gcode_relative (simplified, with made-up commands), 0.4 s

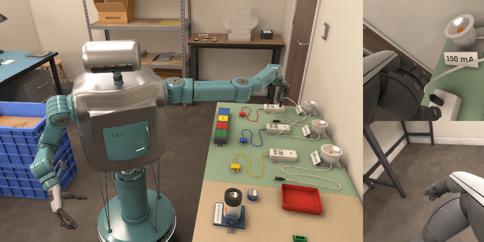R 357 -241 747, 15 72 -68, 87 -43 -26, 96, tips 15 -12 123, 21 106 124, 4 106 125. L 39 889 872, 0 0 -100, 41 -91 0, 40, tips 15 -19 124, 24 -74 125, 6 -74 125. Base. Camera 1236 -106 1591, -82 27 -50, 33 94 -3

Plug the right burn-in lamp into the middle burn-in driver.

T2 G91 G1 X1.5 Y-11.7 Z31.9
